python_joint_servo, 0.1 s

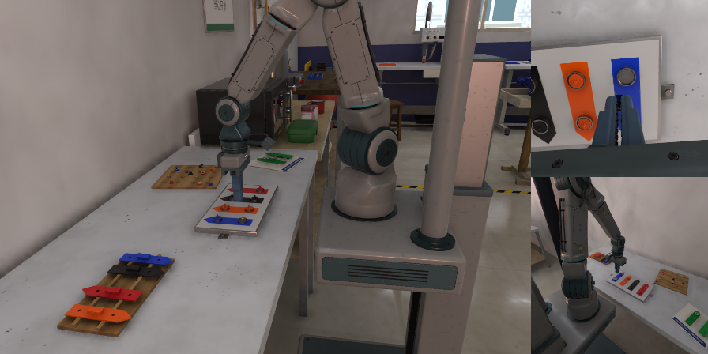R joints -43 13 -41 137 15 34 -9, 382 29 88, 0 0 -100, 2 100 0, 3. Torso joints 487. Base. Camera 127 945 499, 18 -92 -36, -98 -18 -3
arm.servo_j([-0.755, 0.225, -0.722, 2.397, 0.264, 0.593, -0.155])
arm.gripper.move(0.003)
torso.move(0.487)
base.move(0.000, 0.000, 0.000)

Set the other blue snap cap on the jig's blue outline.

arm.servo_j([-0.786, 0.210, -0.715, 2.422, 0.255, 0.582, -0.115])
arm.gripper.move(0.000)
